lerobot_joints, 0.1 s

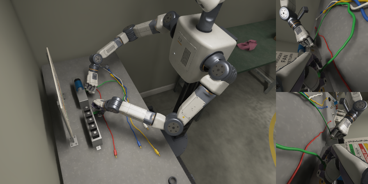R joints 37 46 -53 78 94 -40 -98, 616 -240 36, 56 1 -83, -1 100 0, 5, tips 17 32 107, 18 62 108, 6 43 74, -10 41 64, -22 39 57. L joints 36 9 -49 75 44 -48 -61, 611 -50 36, 51 1 -86, -2 100 0, 6, tips 17 -32 107, 18 -62 108, 7 -44 74, -10 -40 66, -22 -39 58. Torso joints 832. Base. Camera 716 612 1026, -32 -56 -76, -91 40 9
{"right_j1.pos": 37.3, "right_j2.pos": 45.8, "right_j3.pos": -53.2, "right_j4.pos": 78.3, "right_j5.pos": 93.8, "right_j6.pos": -39.5, "right_j7.pos": -98.3, "right_grip.pos": 6, "right_thumb_x.pos": 17.5, "right_thumb_y.pos": 32.1, "right_thumb_z.pos": 106.8, "right_index_x.pos": 18.2, "right_index_y.pos": 61.8, "right_index_z.pos": 107.9, "right_middle_x.pos": 6.0, "right_middle_y.pos": 43.3, "right_middle_z.pos": 74.4, "right_ring_x.pos": -9.7, "right_ring_y.pos": 40.7, "right_ring_z.pos": 63.8, "right_little_x.pos": -21.6, "right_little_y.pos": 39.3, "right_little_z.pos": 57.4, "left_j1.pos": 36.2, "left_j2.pos": 9.1, "left_j3.pos": -49.1, "left_j4.pos": 74.6, "left_j5.pos": 44.0, "left_j6.pos": -48.5, "left_j7.pos": -60.8, "left_grip.pos": 6, "left_thumb_x.pos": 17.4, "left_thumb_y.pos": -31.9, "left_thumb_z.pos": 106.8, "left_index_x.pos": 18.0, "left_index_y.pos": -62.0, "left_index_z.pos": 108.0, "left_middle_x.pos": 6.6, "left_middle_y.pos": -44.0, "left_middle_z.pos": 73.9, "left_ring_x.pos": -9.8, "left_ring_y.pos": -40.1, "left_ring_z.pos": 65.8, "left_little_x.pos": -21.6, "left_little_y.pos": -39.1, "left_little_z.pos": 57.6, "t1.pos": 831.7, "forward.pos": 0.0, "left.pos": 0.0, "turn_left.pos": 0.0}

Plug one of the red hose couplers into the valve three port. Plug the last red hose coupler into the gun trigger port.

{"right_j1.pos": 37.6, "right_j2.pos": 46.9, "right_j3.pos": -53.2, "right_j4.pos": 80.2, "right_j5.pos": 93.2, "right_j6.pos": -39.9, "right_j7.pos": -96.5, "right_grip.pos": 9, "right_thumb_x.pos": 17.5, "right_thumb_y.pos": 29.1, "right_thumb_z.pos": 106.8, "right_index_x.pos": 17.2, "right_index_y.pos": 64.8, "right_index_z.pos": 107.9, "right_middle_x.pos": 5.7, "right_middle_y.pos": 43.3, "right_middle_z.pos": 74.1, "right_ring_x.pos": -9.7, "right_ring_y.pos": 39.9, "right_ring_z.pos": 65.9, "right_little_x.pos": -21.6, "right_little_y.pos": 39.3, "right_little_z.pos": 59.4, "left_j1.pos": 36.5, "left_j2.pos": 9.4, "left_j3.pos": -49.0, "left_j4.pos": 76.3, "left_j5.pos": 43.6, "left_j6.pos": -49.9, "left_j7.pos": -59.7, "left_grip.pos": 10, "left_thumb_x.pos": 17.4, "left_thumb_y.pos": -28.9, "left_thumb_z.pos": 106.8, "left_index_x.pos": 17.0, "left_index_y.pos": -65.0, "left_index_z.pos": 108.0, "left_middle_x.pos": 6.6, "left_middle_y.pos": -44.1, "left_middle_z.pos": 73.2, "left_ring_x.pos": -9.9, "left_ring_y.pos": -40.3, "left_ring_z.pos": 65.6, "left_little_x.pos": -21.6, "left_little_y.pos": -39.1, "left_little_z.pos": 59.6, "t1.pos": 831.7, "forward.pos": 0.0, "left.pos": 0.0, "turn_left.pos": 0.0}
